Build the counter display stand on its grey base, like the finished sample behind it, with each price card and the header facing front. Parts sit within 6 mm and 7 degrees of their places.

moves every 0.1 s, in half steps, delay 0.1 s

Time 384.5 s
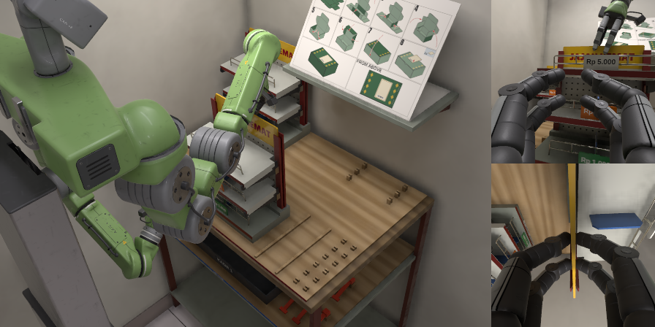C540 R490721567478594525427501432002t519492646i518510646m482509647r482491647e475689485 L440755533548451573582496443018t519516647i518483646m482483646r482517646e365735522

Rt500491500i500509500m500509500r500491500
R499494497t500485500i500515501m500515500r500485500
R498476496t500483500i500517501m500517500r500483500
R501454496i500511501m500512500
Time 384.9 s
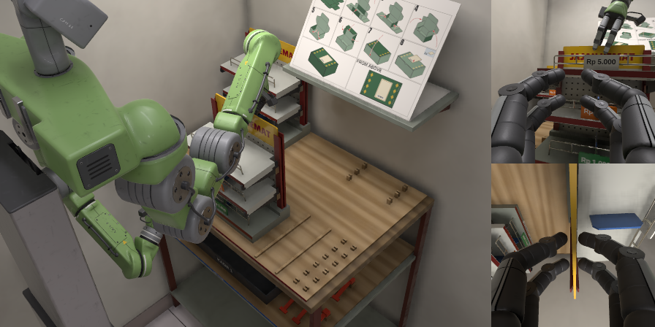C540 R490719567478594525427501432029t519478646i518522646m482522647r482479646e475688485 L440755533548451573582496443018t519516647i518483646m482483646r482517646e365735522

R503438495m500506500
R510430492500502500500i500502500
R535426485500508500500
R557426476500514500500
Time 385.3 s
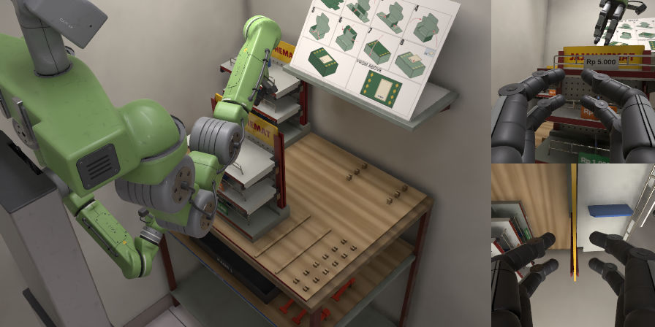C540 R493706566478594526425501434040t519472646i518528647m482528647r482472646e477679486 L440755533548451573582496443018t519516647i518483646m482483646r482517646e365735522

R561436474500514500500
R552448477501512498500
R532470485
R510488492500502500500
